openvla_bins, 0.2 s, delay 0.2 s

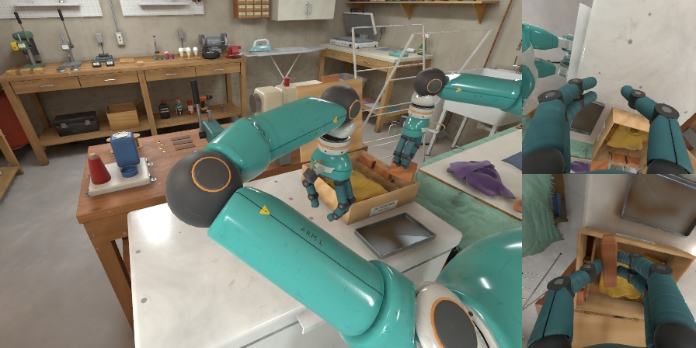R 438 -38 837, 1 85 53, -76 35 -54, 14, tips 0 -15 145, 12 16 146, -12 16 146. L 144 74 622, 1 85 53, -67 -38 63, 34, tips 0 26 146, 12 -25 146, -12 -25 147. Base. Camera 1424, 0 -85 -53

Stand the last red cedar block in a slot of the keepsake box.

135 125 139 128 141 137 0 128 128 128 128 128 128 128 128 128 128 128 128 128 128 128 69 128 128 128 128 128 128 128 128 128 128 128 128
